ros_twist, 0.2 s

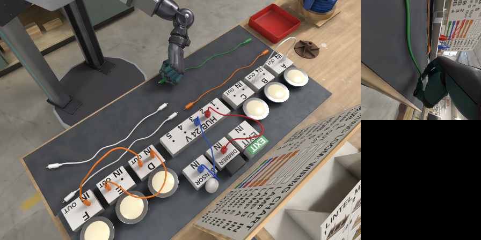R 547 -103 13, -41 -67 -62, 85 -53 1, 0, tips 19 36 104, 19 59 104, 7 33 70, -8 29 66, -17 29 61. Base. Camera 880 -593 769, -23 43 -87, 88 48 1

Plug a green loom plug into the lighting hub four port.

twist: {linear: {x: 0.005, y: -0.002, z: 0.066}, angular: {x: 0.20, y: -0.07, z: 0.01}}
gripper: {position: 0.000}
thumb: {thumb_x: 0.000, thumb_y: 0.000, thumb_z: 0.000}
index: {index_x: 0.000, index_y: 0.000, index_z: 0.000}
middle: {middle_x: 0.000, middle_y: 0.000, middle_z: 0.000}
ring: {ring_x: 0.000, ring_y: 0.000, ring_z: 0.000}
little: {little_x: 0.000, little_y: 0.000, little_z: 0.000}
cmd_vel: {linear: {x: 0.000, y: 0.000}, angular: {z: 0.00}}
